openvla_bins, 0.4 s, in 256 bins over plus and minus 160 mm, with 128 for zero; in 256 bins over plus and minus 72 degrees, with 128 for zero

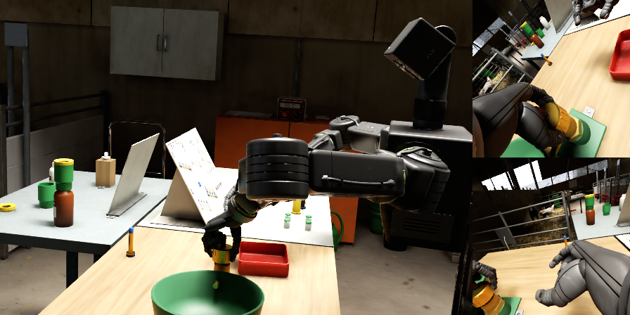R 1 133 1349, -31 69 -65, -94 -12 32, 27, tips 12 12 104, 12 66 105, 5 36 62, -8 33 56, -18 33 50. L -30 215 1181, -5 98 19, 83 15 -55, 37, tips 11 -14 104, 21 -64 105, 4 -64 105, -9 -36 47, -19 -35 42. Base. Camera 1339, 6 -98 -18

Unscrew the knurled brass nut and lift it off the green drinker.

128 128 127 128 128 128 85 128 128 128 128 128 128 128 128 128 128 128 128 128 128 128 128 129 128 133 51 113 73 128 128 128 128 128 128 128 128 128 128 128 128 128 128 128 128 128 128
